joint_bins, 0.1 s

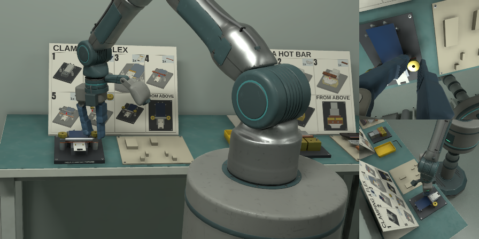R joints -29 55 83 -4 46 -116, 581 286 63, -4 -8 -100, -54 -84 9, 24. Torso joints 286. Camera -1053 498 727, 90 -25 -34, -24 -97 7

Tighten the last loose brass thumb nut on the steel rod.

129 128 128 132 128 170 46 128
